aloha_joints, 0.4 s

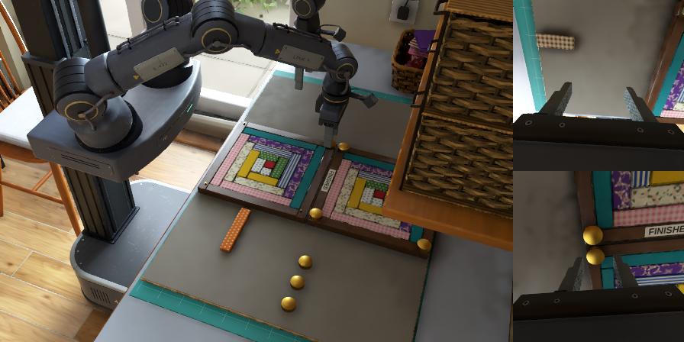R joints -32 74 -8 51 -10 65 34, 574 88 812, 0 0 -100, 0 -100 0, 44. L joints -13 30 -20 106 -15 45 6, 447 242 867, 0 0 -100, 0 -100 0, 79. Torso joints 470. Camera 785 -948 1716, -27 66 -70, 93 37 -1
[-0.231, 0.518, -0.341, 1.846, -0.259, 0.793, 0.111, 0.72, -0.556, 1.294, -0.145, 0.887, -0.182, 1.139, 0.599, 0.40, 0.470]

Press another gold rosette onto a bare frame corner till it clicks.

[-0.231, 0.518, -0.341, 1.846, -0.259, 0.793, 0.111, 0.72, -0.479, 1.172, -0.157, 1.019, -0.197, 1.104, 0.514, 0.40, 0.470]
